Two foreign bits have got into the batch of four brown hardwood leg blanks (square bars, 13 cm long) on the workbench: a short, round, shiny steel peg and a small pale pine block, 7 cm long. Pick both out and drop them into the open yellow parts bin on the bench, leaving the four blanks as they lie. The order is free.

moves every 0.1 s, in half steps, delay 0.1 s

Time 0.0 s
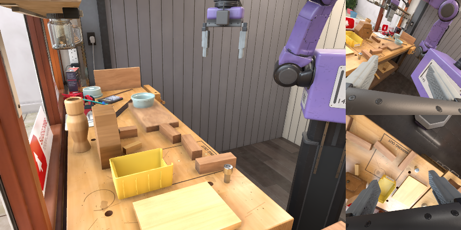C522 R536525426500600500592500462094e616476451 L654524366426507567564473572094e765514375

hold
R500502500503498500500
R498514499508492499500e493500499
R498532496520480498500e484500497
R496552492534466496500e473500496
R496566486547450496500e461500494
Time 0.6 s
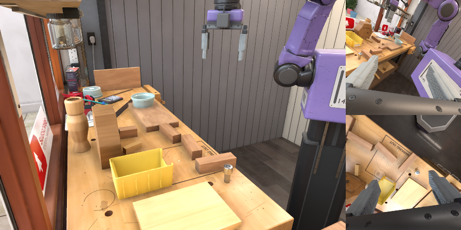C522 R536527426500600505594501467094e615476451 L654524367426507567564473572094e765514375

R492572475554434500500e454502494
R489570460554422503500e449502493
R486562445550414505500e447504493
R488550429543410507500e448506494
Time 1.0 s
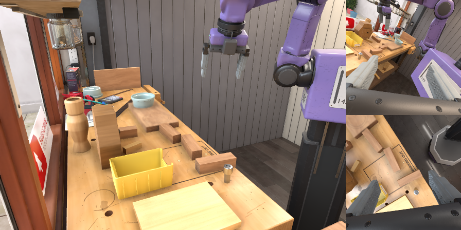C522 R534542421490592539599505513094e605476449 L654524366426507567564473572094e765514375

R491538416534412509500e453508498
R498526411524420512500e459506500
R501516416514432511500e466504501
R503508436508450509500e475504503
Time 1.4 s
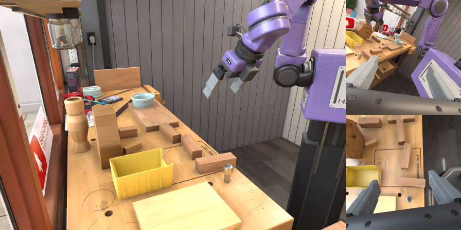C522 R533548408465582545581502558094e598477448 L654524366426507567564473572094e765514375

R503504461503470505500e485502503
R503500484
hold
R500500500
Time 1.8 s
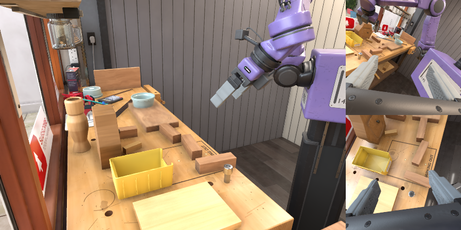C522 R534549399451578539565503576094e595478449 L654524366426507567564473572094e765514375

hold
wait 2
R500506503503498497500
R503520505508492493500e480504502
R505542509513486487500e459510506
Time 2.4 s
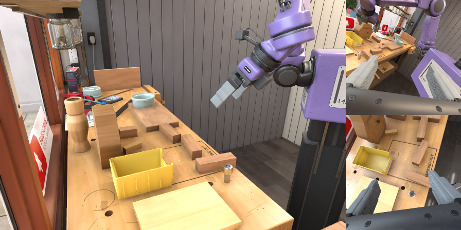C522 R534549399452578539565503576094e595478449 L654524366426507567564473572094e765514375

R510560513519478482500e438516509
R513576516523470475500e423524512
R520586516525464472500e409532517
R527590514524456470500e398544521
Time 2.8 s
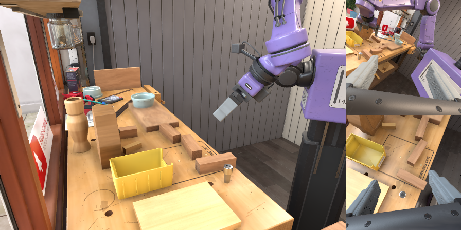C522 R536559401455579541554487583094e585480450 L654524366426507567564473572094e765514375

R534590512520450469500e392556529
R535584508515448469500e390566537
R536574503508448471500e394578543
R534562499500448474500e400586548
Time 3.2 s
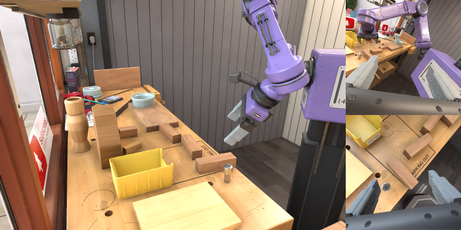C522 R541576403458582539523467592094e566490455 L654524366426507567564473572094e765514375

R529550495494452479500e410590554
R523536493488458483500e424590559
R518524491484466487500e439588556
R510514490483472492500e452582553
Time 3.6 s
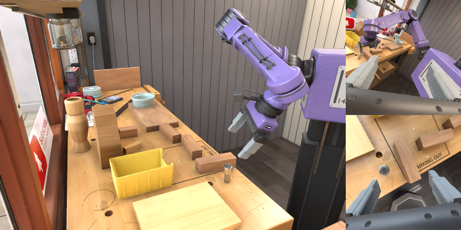C522 R547585402460588525489468594094e549506464 L654524366426507567564473572094e765514375

R503506493483478496500e465570546
R501502496486484499500e476556540
R498498499489490501500
hold
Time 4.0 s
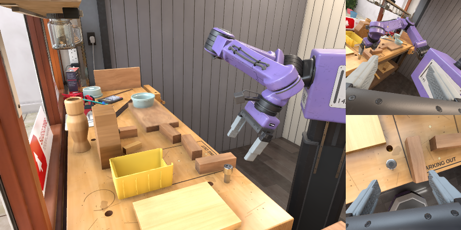C522 R548587401461591509473479594094e542519473 L654524366426507567564473572094e765514375

R498498499497498500500
hold
hold
hold
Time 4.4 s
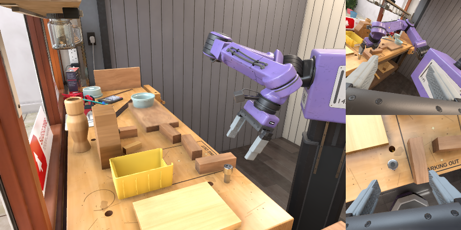C522 R548587401460592506471481594094e541521475 L654524366426507567564473572094e765514375

R495508496494496501460
R491520492489490504460
R483534486481482505469
R477546481475478508500
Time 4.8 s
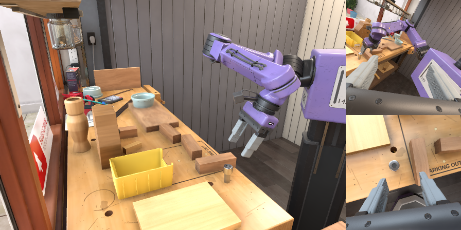C522 R547588400459591502469484594054e540523476 L654524366426507567564473572094e765514375

R474552479471476507500
R474554479472476509500
R474554481481482505500
R477552484
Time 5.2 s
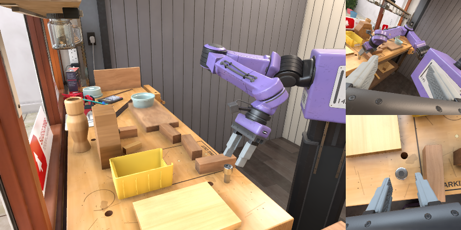C522 R542597396457588481456497590046e539534484 L654524366426507567564473572094e765514375

R479544488
R485532490
R489518494
hold
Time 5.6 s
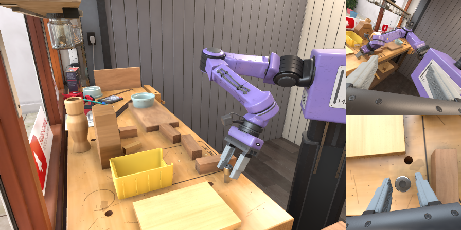C522 R538606394456587476453500588046e538536484 L654524366426507567564473572094e765514375

hold
R502500501500500500471
R500500500
hold
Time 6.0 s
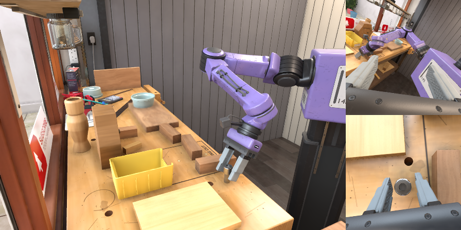C522 R538607394456587476453500588031e538536484 L654524366426507567564473572094e765514375

hold
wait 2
R497484500
R494464501
R476436501
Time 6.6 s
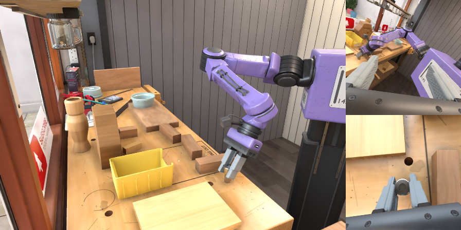C522 R538606394456587476453500588026e538536484 L654524366426507567564473572094e765514375

R455422505
R428420506499500502500
R408430508500498503500
R396444508500498503500
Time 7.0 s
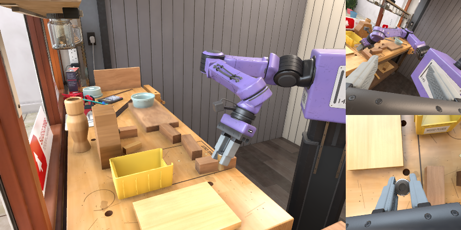C522 R528592394457587476452501588026e539541491 L654524366426507567564473572094e765514375

R388454508500498503500
R386466508
R384474509499498502500
R384492509497498503500
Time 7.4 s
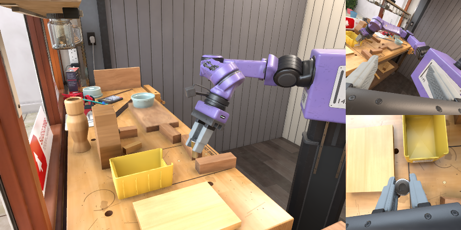C522 R510584395456587475451500587026e540543493 L654524366426507567564473572094e765514375

R387512509499498504500
R406544509500498503500
R428566506
R458572504
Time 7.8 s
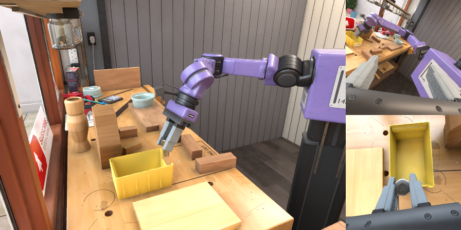C522 R490586397456586474450500587026e539541491 L654524366426507567564473572094e765514375

R480564502
R494550501499500502500
R500538500
R501520498
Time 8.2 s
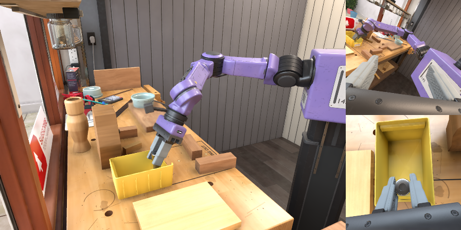C522 R484598398456586474450500586026e539540489 L654524366426507567564473572094e765514375

R503508500
hold
hold
hold
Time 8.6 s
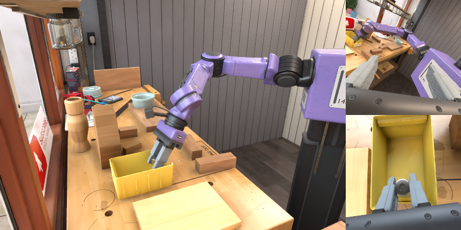C522 R484601397455586474450500586026e539540489 L654524366426507567564473572094e765514375

R500500500500500500515
hold
hold
hold
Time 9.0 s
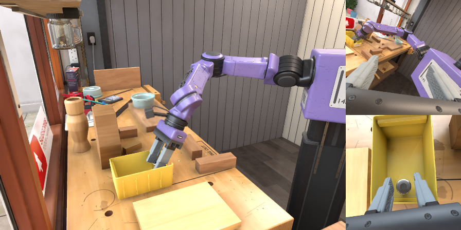C522 R484601397455586474449500586041e539540489 L654524366426507567564473572094e765514375

R500496500
R500482503
R497466510
R488454537500498500500
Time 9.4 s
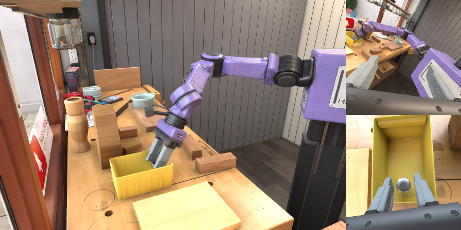C522 R484599398455586474449500586041e539541489 L654524366426507567564473572094e765514375

R477450566499496502500
R470462591499492502500e528598564
R464476605497488503500e538598564
R461492612499484504500
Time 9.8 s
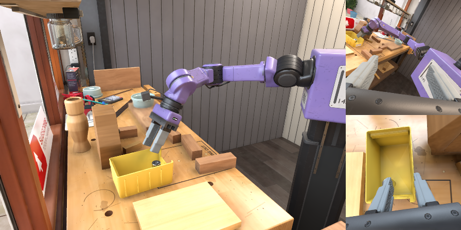C522 R479591412456585471445501584041e544557501 L654524367426507567564473572094e765514375

R461498615499484504527
R461502615499484504500
R462506614499484504500
R460514609499486504500
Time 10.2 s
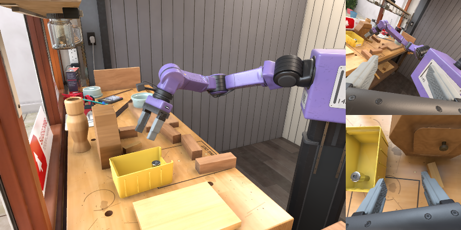C522 R473590430457583465438501578068e550567508 L654524366426507567564473572094e765514375

R462518601497486503500
R469524573499488502500
R478526544
R489518517502496501500
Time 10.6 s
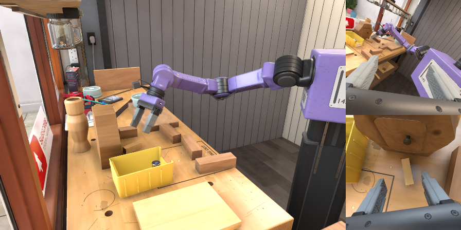C522 R467594447459582460431500572068e556572513 L654524367426507567564473572094e765514375

hold
R500502500
hold
hold
R494512495
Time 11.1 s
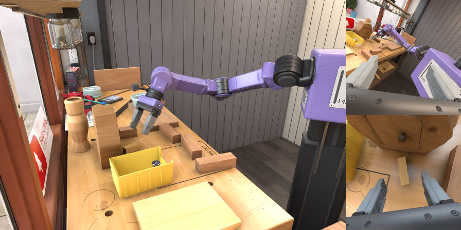C522 R466596448459582461430500572068e556573514 L654524366426507567564473572094e765514375

R489526488
R481544479
R477554474
R476550476
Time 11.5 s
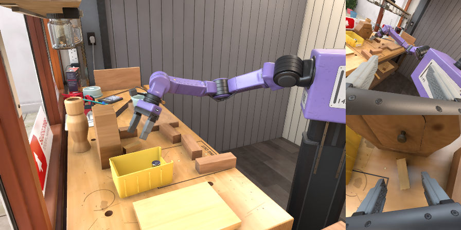C522 R463601445459582461430500572068e555573512 L654524366426507567564473572094e765514375

R479542481
R486530486
R489522488
R493512492
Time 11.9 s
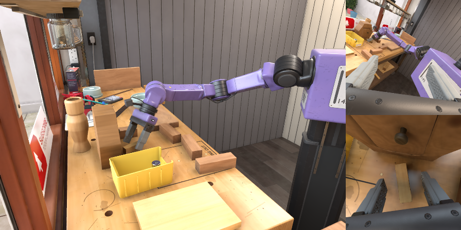C522 R460609442459583461430500572068e553573509 L654524366426507567564473572094e765514375

R497506497
hold
R502500501499500502460
R500500500500500500460
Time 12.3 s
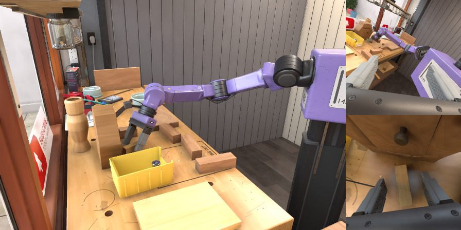C522 R459610441459582461430500572068e552573508 L654524366426507567564473572094e765514375

R500500500500500500460
R498500499500500500484
R501500498
hold
hold
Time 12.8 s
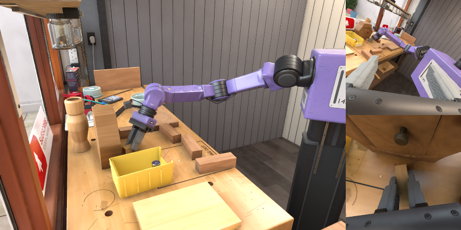C522 R459610441459582460430500572021e552573508 L654524366426507567564473572094e765514375

hold
R500478500
R504454495
R514426480500502500500
R529412461500506500500
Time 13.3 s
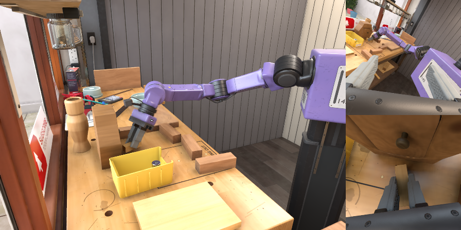C522 R459607441459582460430500572021e552572508 L654524366426507567564473572094e765514375

R547416435500510500500
R561434415500514500500
R559450398500514500500
R546460388500514500500
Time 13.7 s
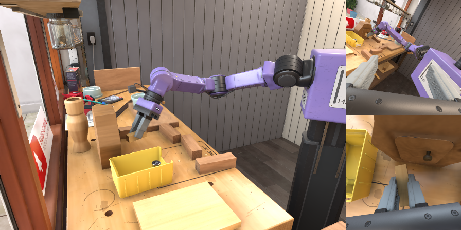C522 R467592431456582463435500576021e550567507 L654524367426507567564473572094e765514375

R526464382498514499500
R506468379498514499500
R486482383498514499500
R476502393499514502500e474360399
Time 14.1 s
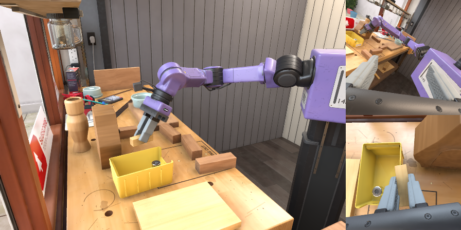C522 R473585407453582468443500582021e540545494 L654524367426507567564473572094e765514375

R477542414499512502500e485408401
R485578436497508500500
R490592464497504500500
R493582484
